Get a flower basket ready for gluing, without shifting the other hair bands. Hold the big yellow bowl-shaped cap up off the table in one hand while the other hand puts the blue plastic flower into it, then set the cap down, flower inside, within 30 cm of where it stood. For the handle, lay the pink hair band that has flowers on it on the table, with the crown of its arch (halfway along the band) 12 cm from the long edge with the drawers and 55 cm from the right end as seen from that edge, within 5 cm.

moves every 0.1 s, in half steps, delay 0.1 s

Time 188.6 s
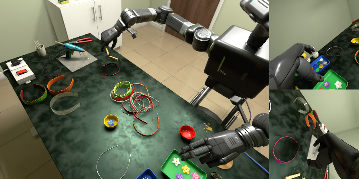C547 R464634453473594523421492440032t515514624i515579625m507543575r490540566l478539560e552601510 L552623296453588499583544535088t515505624i524402626m506402626r490460566l479461559e671597280

hold
hold
hold
hold
hold
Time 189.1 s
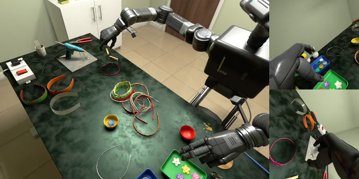C547 R463632453471593522421490440032t515514624i515579625m507543575r490540566l478539560e552601511 L552623296453588499583544535088t515505624i524402626m506402626r490460566l479461559e671597280

hold
hold
hold
hold
hold
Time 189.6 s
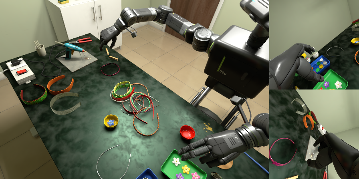C547 R463632453471593522421490440032t515514624i515579625m507543575r490540566l478539560e552601511 L552623296453588499583544535088t515505624i524402626m506402626r490460566l479461559e671597280

done
